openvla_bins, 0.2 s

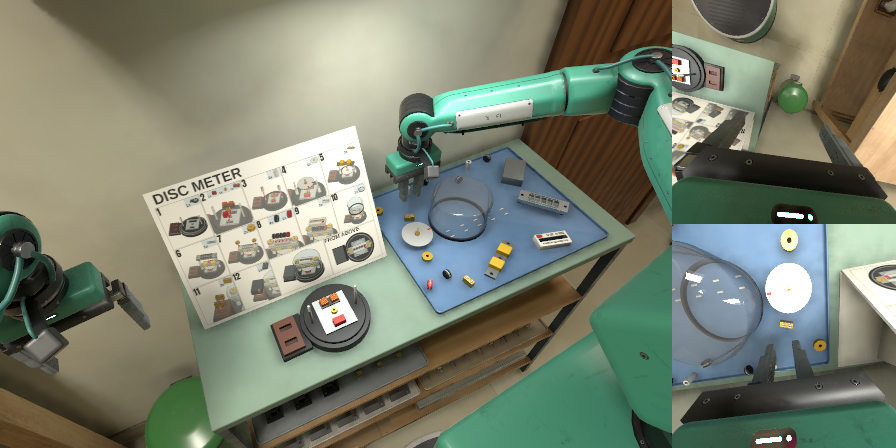R 172 -72 944, 7 65 76, -91 35 -22, 25. L -318 156 541, 8 64 76, -87 41 -26, 110. Base. Camera 763, -7 -64 -76

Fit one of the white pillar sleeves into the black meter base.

130 107 153 128 128 128 57 128 128 128 128 128 128 255 128 128 128
